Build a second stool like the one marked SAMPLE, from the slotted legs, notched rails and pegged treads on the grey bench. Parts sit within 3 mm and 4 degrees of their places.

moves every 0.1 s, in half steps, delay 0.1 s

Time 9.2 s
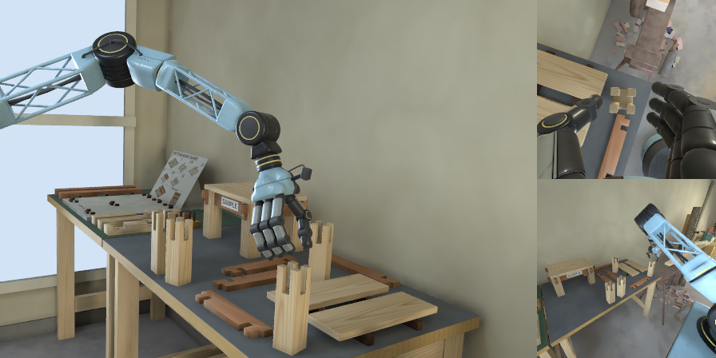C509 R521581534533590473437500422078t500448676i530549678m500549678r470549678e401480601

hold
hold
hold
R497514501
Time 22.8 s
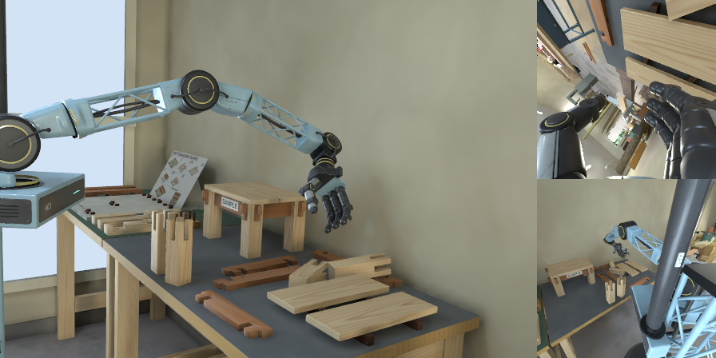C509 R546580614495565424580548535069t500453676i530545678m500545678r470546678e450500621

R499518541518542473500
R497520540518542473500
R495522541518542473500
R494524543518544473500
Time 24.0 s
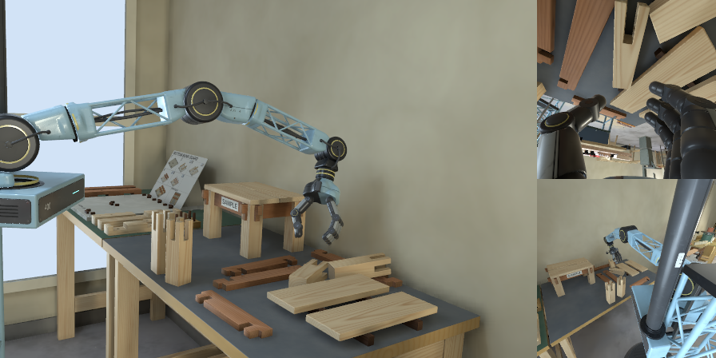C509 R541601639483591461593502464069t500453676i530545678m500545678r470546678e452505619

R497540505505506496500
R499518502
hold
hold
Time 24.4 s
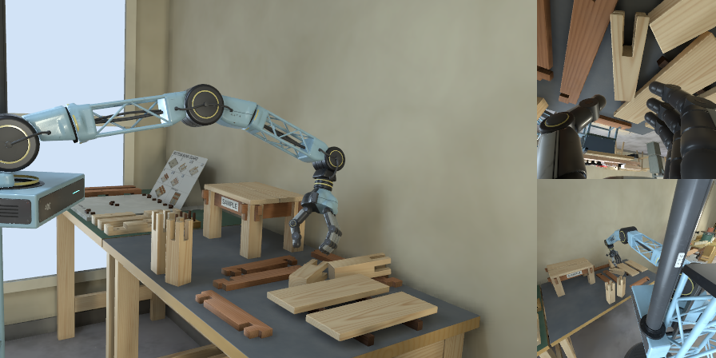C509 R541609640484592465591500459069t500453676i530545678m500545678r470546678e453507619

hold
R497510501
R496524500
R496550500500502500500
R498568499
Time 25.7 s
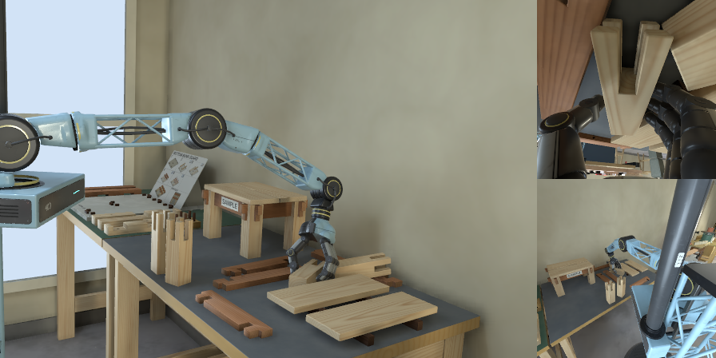C509 R540633640483592465591500458069t500453676i530545678m500545678r470546678e455524620

hold
R500500500
hold
Rt500504500i500496500m500497500r500496500
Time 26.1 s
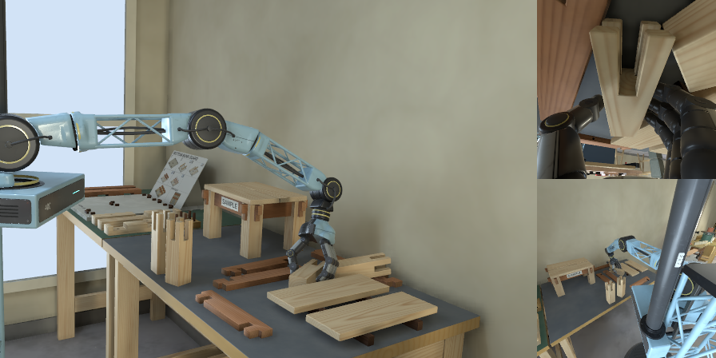C509 R540633640484592465591500458069t500453676i530545678m500545678r470546678e455524620

Rt500507500i500493500m500493500r500493500
Rt500510500i500490500m500490500r500490500
Rt500512500i500489500m500488500r500489500
Rt500504499i500498499m500499500r500497499
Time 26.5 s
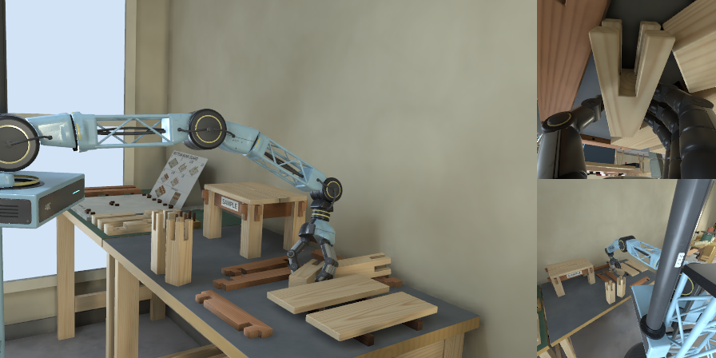C509 R540633640484592465591500458058t500458676i530539678m500540678r470540679e455524620

Rt500511497i500496498m500497499r500496498
Rt500522493i500490497m500491497r500491497
Rt500527492i500486497m500487497r500487497
R500488500m500487497r500487497
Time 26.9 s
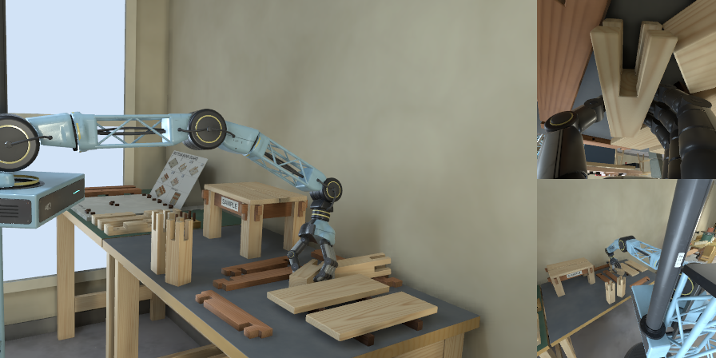C509 R540634640484592465591500458052t500462675i530537677m500537678r470537678e455524620

R500472500t500527492i500484497m500485497r500484497
R500444500
R500418500
R492400507504502498500r500485497
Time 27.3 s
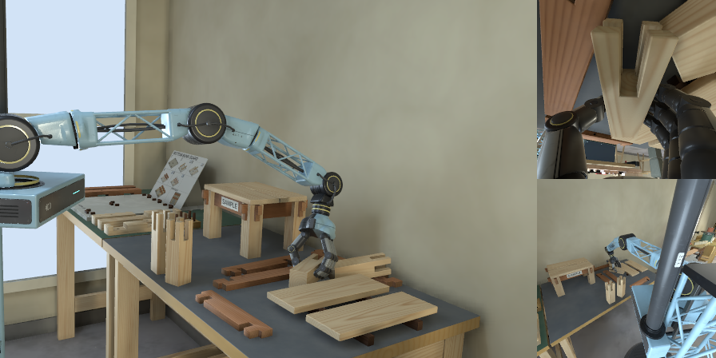C509 R540627640484592465591500458051t500462675i530537678m500536678r470536678e455520620

R477400516509504496500e467388513
R464402523512506495500e450380526
R453414528516508493500e444380525
R446428533518508492500
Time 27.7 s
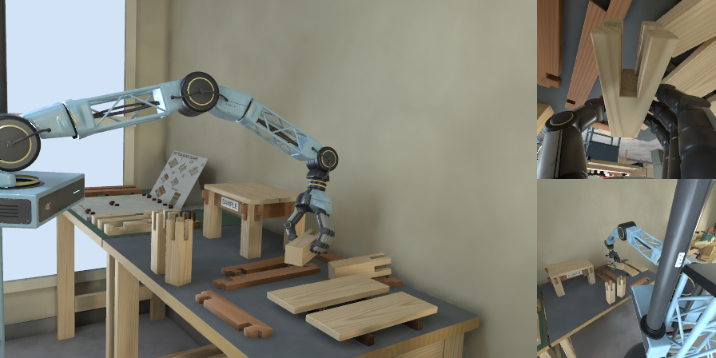C509 R535608643486595471590500456051t500462675i530536678m500536678r470536678e449499622

R438440535521510491500
R432444541522510490500
R423448548525510489500
R415452550528510488500
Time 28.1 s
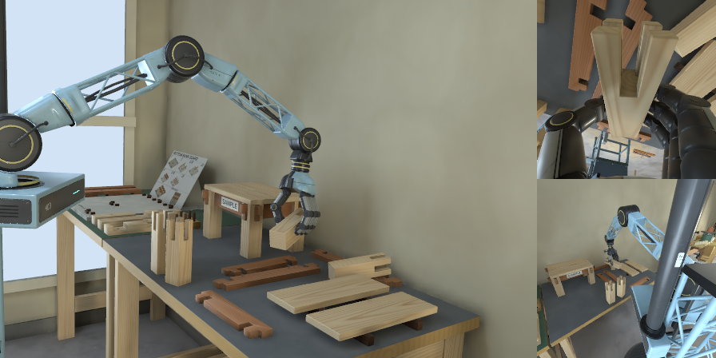C509 R523597651491599486587501450051t500462675i530537678m500536678r470536678e437475622

R407454552531510486500
R401458558532512484500
R392462567533512482500
R386466572534512481500
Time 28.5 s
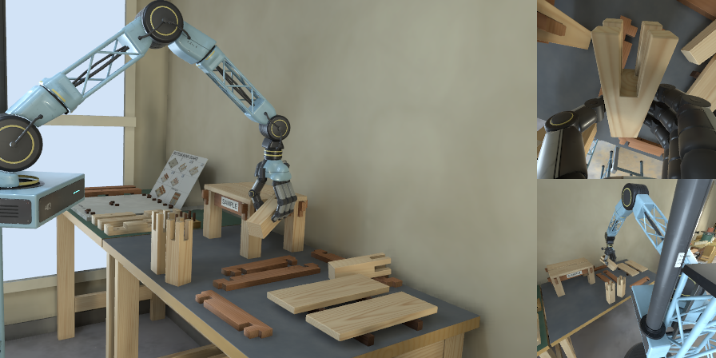C509 R504588663502600508583503444051t500462675i530536678m500536678r470536678e422453617

R380470578535510479500
R380476583534510478500
R382484587532512477500
R385490590530512476500
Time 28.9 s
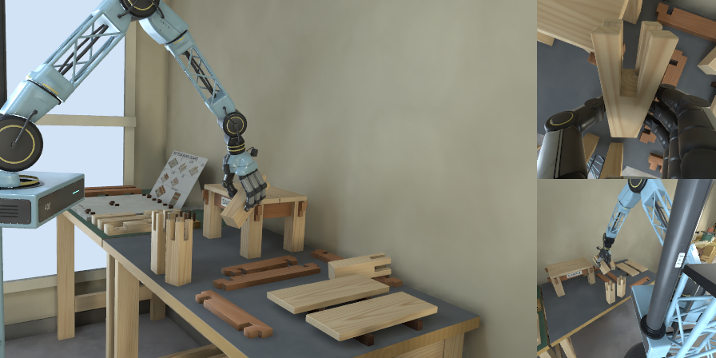C509 R481583679518594530579504439051t500462675i530536678m500536678r470536678e407437610

R386496593530512473500
R386502596530512473500
R388510601528514472500
R393516604526514471500
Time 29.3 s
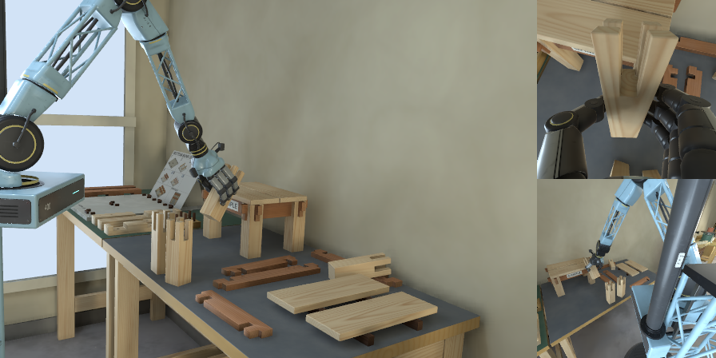C509 R459583698538581545574503433051t500462675i530536678m500536678r470536678e398432611

R393524609524514470500
R396534606524516470500
R402544605523516472500e460578632
R409552600522516474500e455592636
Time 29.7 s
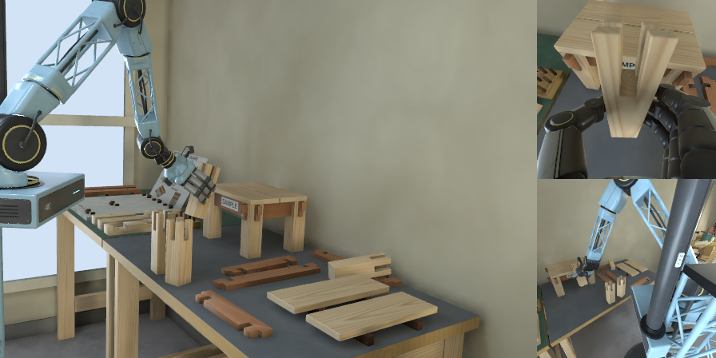C509 R439587719558563552566501425051t500462675i530536678m500536678r470536678e392439628

R418562593519514476500e454604631
R429572582516512477500
R440580571514512480500
R453584556512510484500
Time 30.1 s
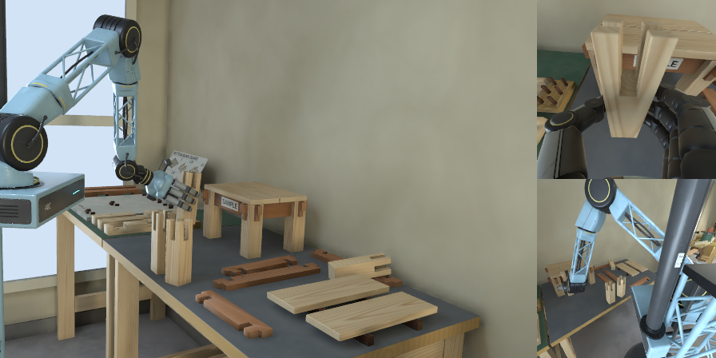C509 R424599736572547552559500419051t500462675i530536678m500536678r470536678e383458653

R468584539509506489500
R485570521
R495548509
R498522503
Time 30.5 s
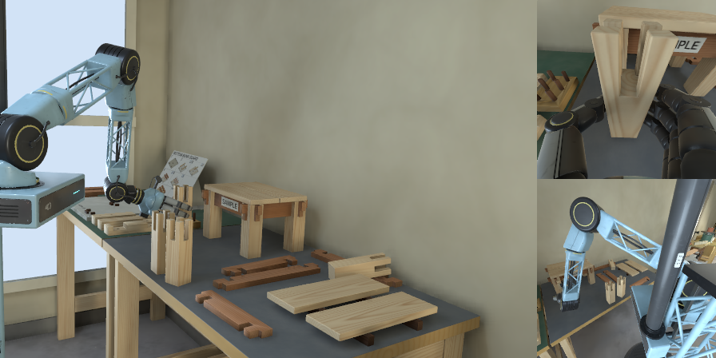C509 R418614743577539551555500417051t500462675i530536678m500536678r470536678e379478668

hold
R500500500
hold
hold
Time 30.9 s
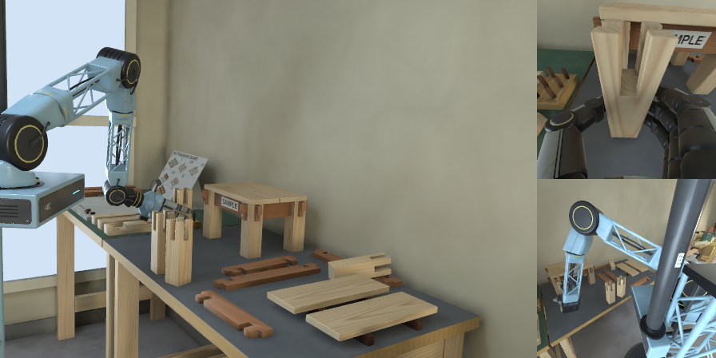C509 R418616743576539551556500417051t500462675i530536678m500536678r470536678e379481669

hold
hold
R501498498
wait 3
R499504502501502498500
R501510503
R501514503501502498500
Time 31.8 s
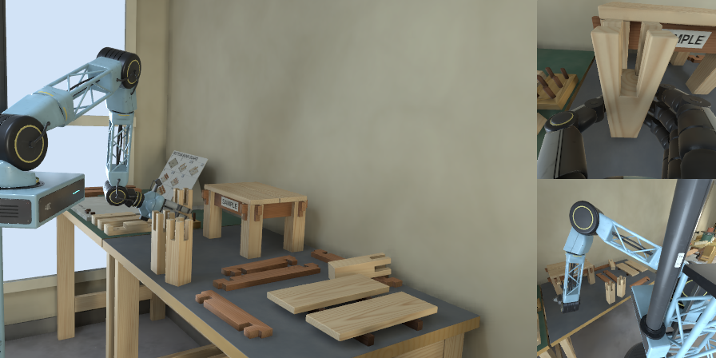C509 R418617743577539551555500417051t500462675i530536678m500536678r470536678e379482670

R502514501
R500510500
R500508500
hold
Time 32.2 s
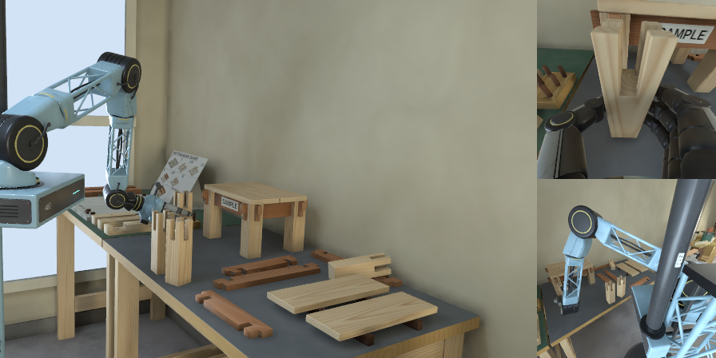C509 R418619744577538551555500416051t500462675i530536678m500536678r470536678e379484671

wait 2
Rt500514497i500492499m500492499r500492499
Rt500501500i500499500m500499500r500499500
Rt500499500i500501500m500501500r500501500
R500498500
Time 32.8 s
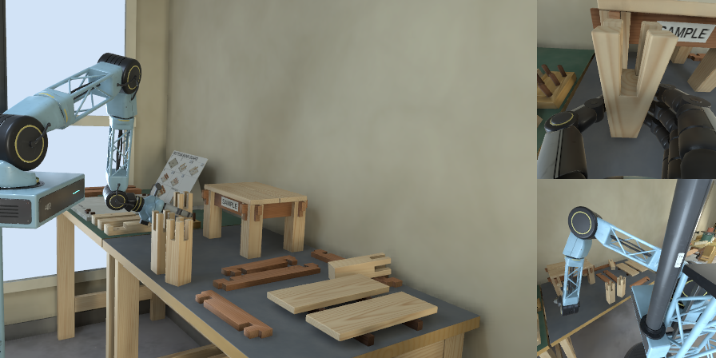C509 R418620744577538551555500416053t500461675i530537678m500537678r470537678e379485671

Rt500500499i500501500m500501500r500501500
Rt500499500i500501500m500501500r500501500
Rt500496500i500505500m500505500r500505500
Rt500491501i500509500m500509500r500509500
Rt500488500i500511500m500511500r500511500
Rt500491500
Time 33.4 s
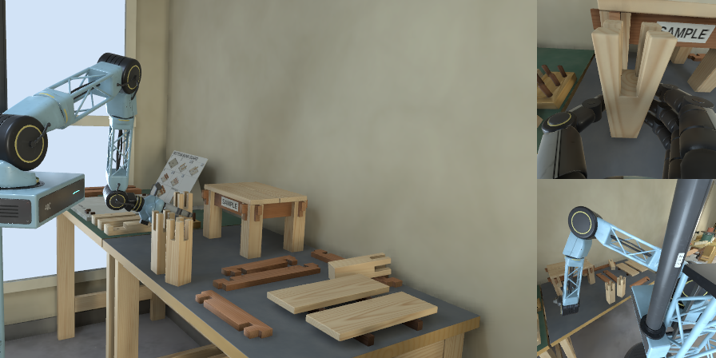C509 R418620744577538551555500416062t500457675i530542678m500542678r470542678e379485671

Rt500495500i500504500m500504500
hold
R494496494e490494501
R484486488
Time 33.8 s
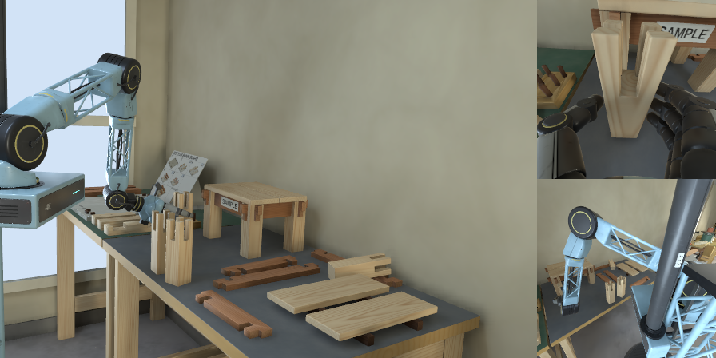C509 R418620744577538551555500416078t500448676i530550678m500550678r470550678e379485671

R466472478
R449458468
R444444453497498505500
R450434439491494511500
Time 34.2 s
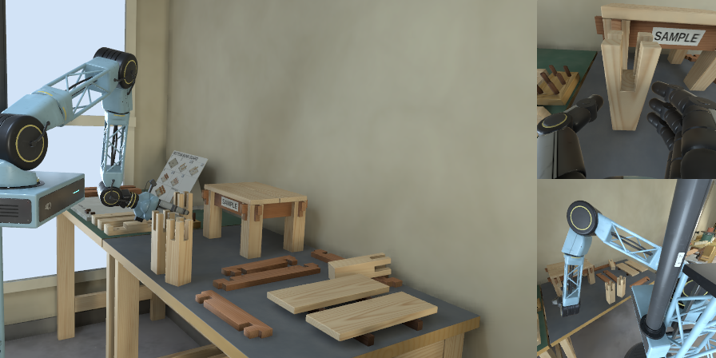C509 R413615740577538551555500416078t500448676i530550678m500550678r470550678e375480670

R467428425487488518500
R485432422485484521500
R500436424483482525500
R511440425483482525500e526386383
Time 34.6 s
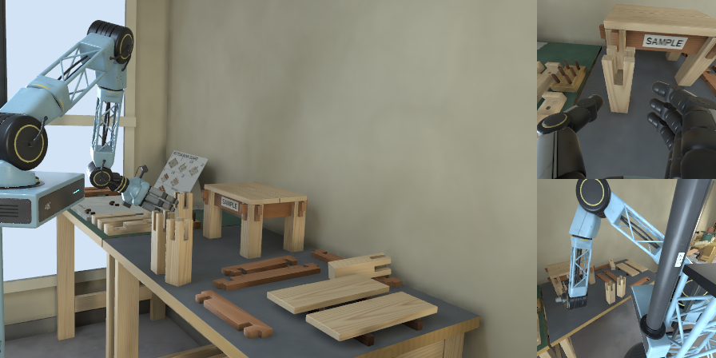C509 R405602727569549553561500421078t500448676i530550678m500550678r470550678e377459657

R519438421485480526500e523392372
R525438417486478524500
R532442417487480522500
R535450421489482519500e508428382
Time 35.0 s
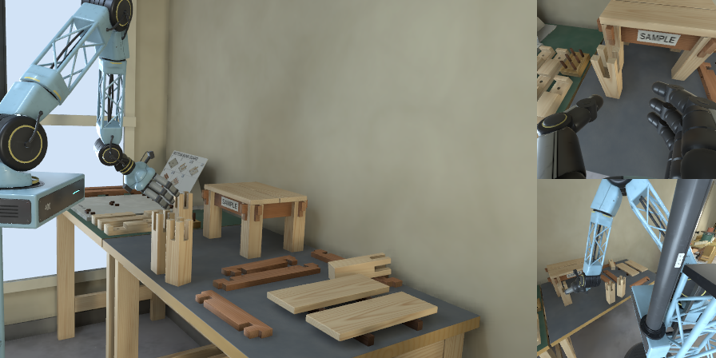C509 R407591711552565556571503430078t500448676i530550678m500550678r470550678e381438633

R534456425491484516500e501440394
R534462430492486514500
R536468431491490511500
R536474435492492509500
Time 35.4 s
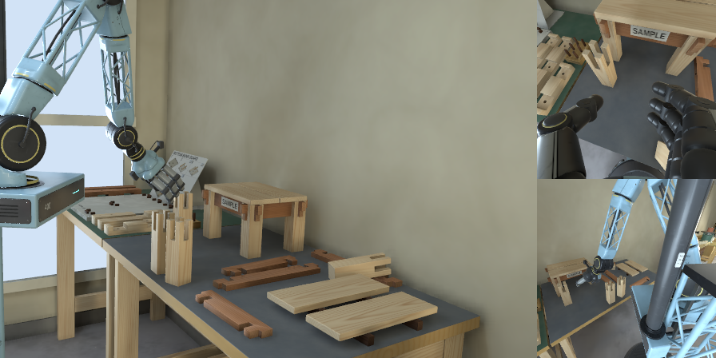C509 R413582696539573556578507438078t500448676i530550678m500550678r470550678e383425611

R532476438493492508500
R531478439493492508500
R530482441494494506500
R526486443494496506500
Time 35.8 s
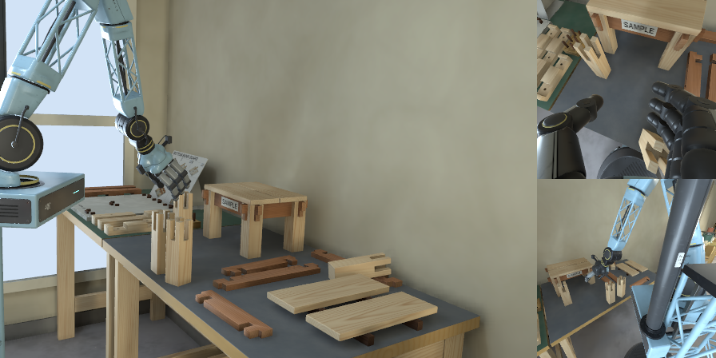C509 R420577684532578555581508441078t500448676i530550678m500550678r470550678e384420596

R525488445495496504500
R525488445494496503500
R525490445494498503500
R522494446493500505500
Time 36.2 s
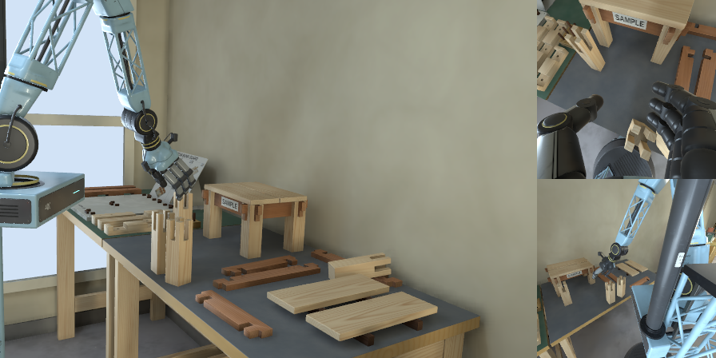C509 R425574672528580553582508444078t500448676i530550678m500550678r470550678e385417585

R522496446491500504500
R523496444492498502500
R524498440491498504500
R525502433488500505500
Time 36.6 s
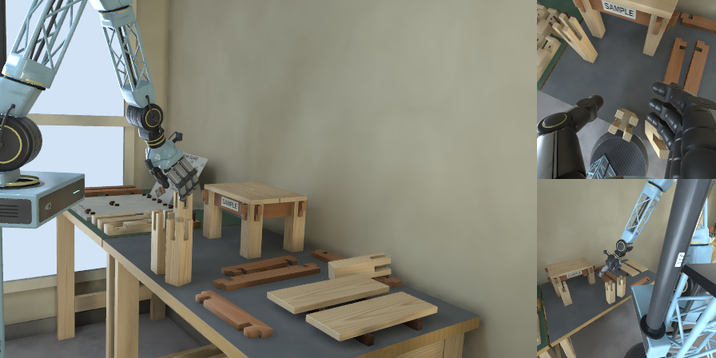C509 R429573661526584548582507444078t500448676i530550678m500550678r470550678e384416576

R525502429486500504500
R526510416484500504500
R531522395478502506500
R529536399480502507500
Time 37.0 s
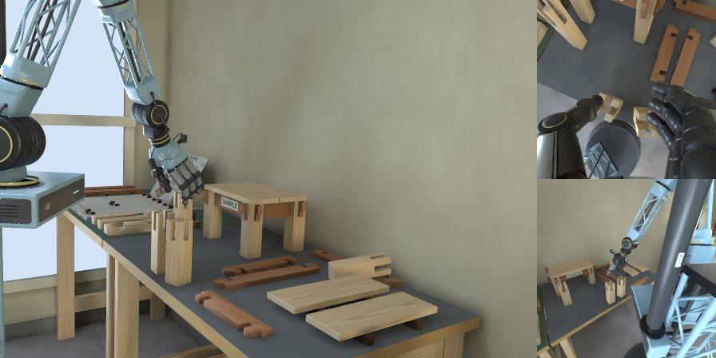C509 R434574647523588541582504443078t500448676i530550678m500550678r470550678e385415567

R519544428484502504500
R510540459489500503500
R504528481493500500500
R500514493
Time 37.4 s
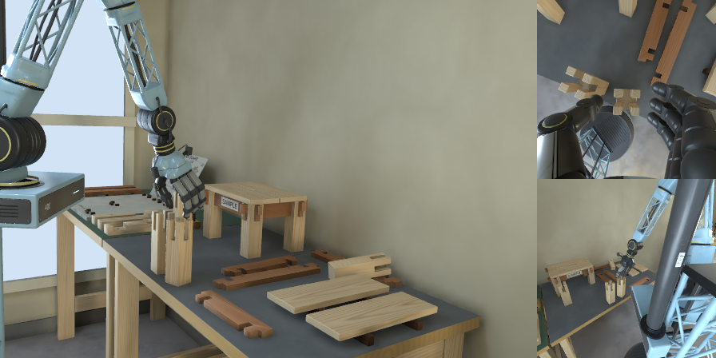C509 R438582631520593531582501442078t500448676i530550678m500550678r470550678e389417566

R498506499
hold
hold
hold
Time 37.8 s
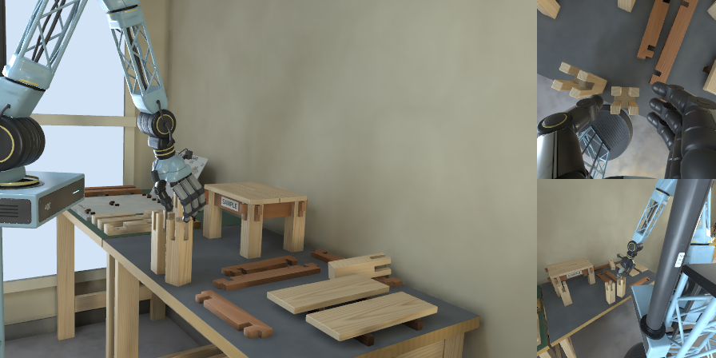C509 R438584630521593530582500442078t500448676i530550678m500550678r470550678e390417569

R497512501
R497528501
R496546502
R499554502
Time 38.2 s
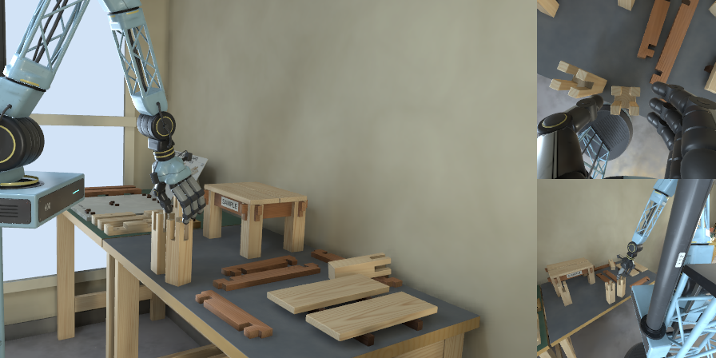C509 R438587630521593529582500442078t500448676i530550678m500550678r470550678e392418571

R498562499498500499500
R501570498
R500570500
R500562500
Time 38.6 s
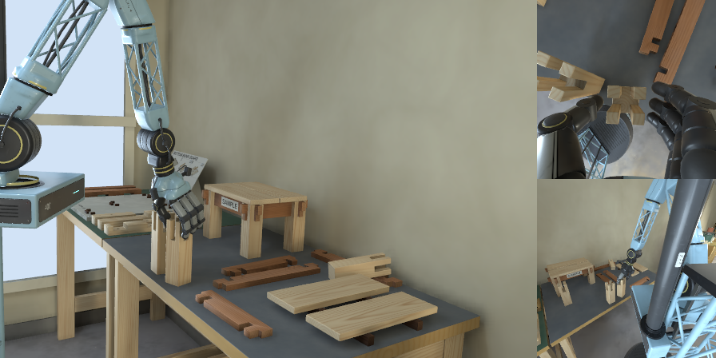C509 R438599631520593529582500443078t500448676i530550678m500550678r470550678e402424581

R498544499
R498528499
R501514498
R500506500
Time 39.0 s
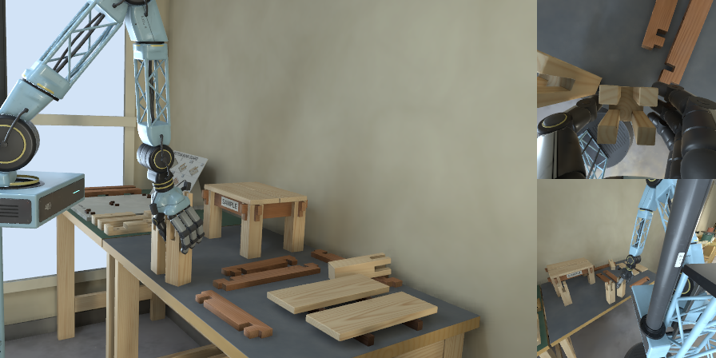C509 R438609631521593529582500442078t500448676i530550678m500550678r470550678e411431589

hold
hold
hold
Rt500502500i500499500m500499500r500499500
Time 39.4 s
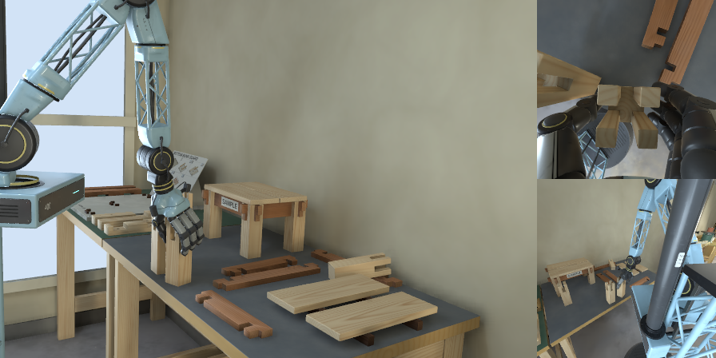C509 R438609631521593529582500442078t500448676i530550678m500550678r470550678e412432590

Rt500505500i500495500m500495500r500495500
Rt500509500i500492500m500492500r500492500
Rt500511500i500489500m500489500r500489500
Rt500512500i500488500m500488500r500488500
Rt500512500i500488500m500488500r500488500
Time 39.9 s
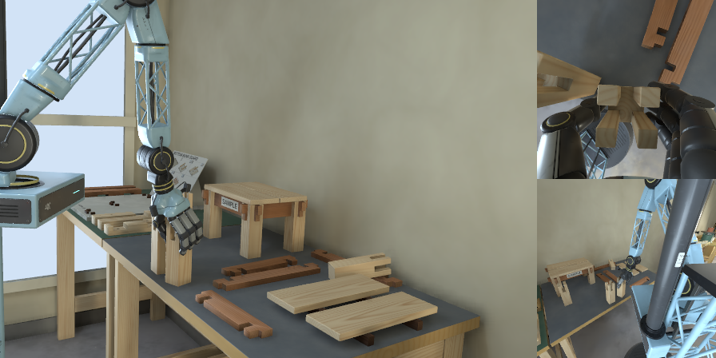C509 R438609631521593529582500442061t500457676i530541678m500541678r470541678e412432590

Rt500506499i500497499m500497499r500497499
Rt500515496i500494498m500494498r500494498
Rt500525492i500489497m500489497r500489497
Rt500527491i500486497m500486497r500487497
Rt500528492i500484497m500484497r500485497
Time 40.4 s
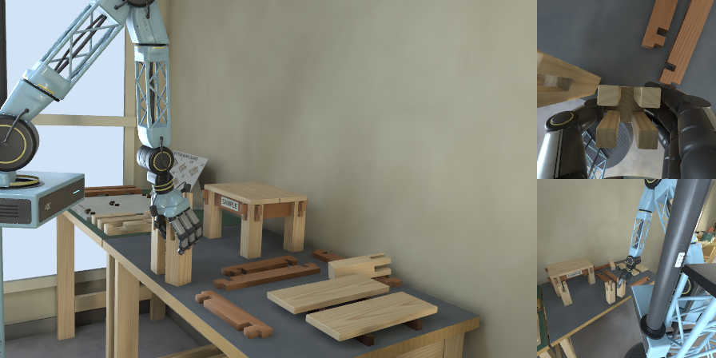C509 R438610631521593529582500442052t500462675i530537678m500537678r470537678e412432590

R500484500t500527492r500484497
R500464500
R505434503498498499500
R510410511497496498500
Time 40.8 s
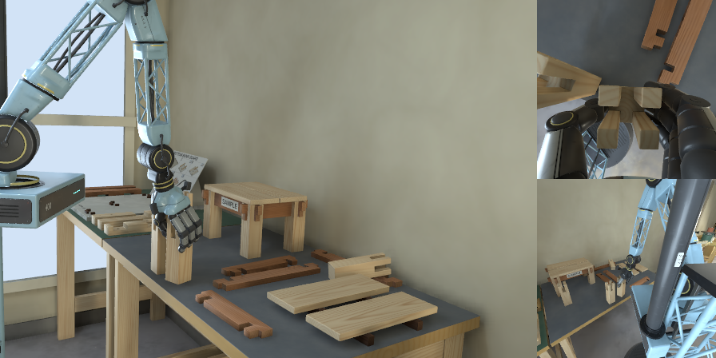C509 R438607631521593529582500442051t500462675i530536678m500536678r470536678e409430588

R525392536491488495500
R537386559486480492500
R539394588484472488500e422470508
R532408609484468488500e447486520
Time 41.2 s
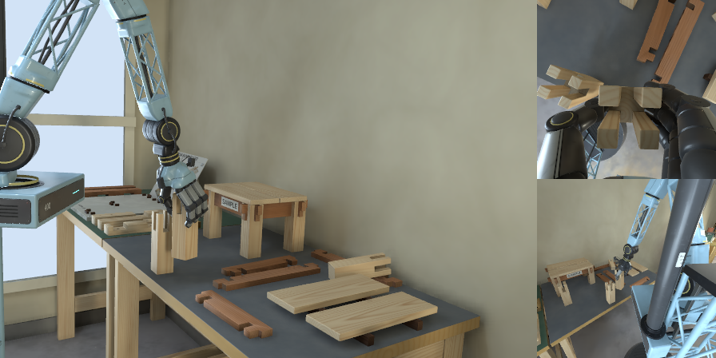C509 R442587637522594525586494449051t500462675i530536678m500536678r470536678e391419582

R509430623488464488500
R483448632492462493500
R453466628498460496500
R433480623500460500500
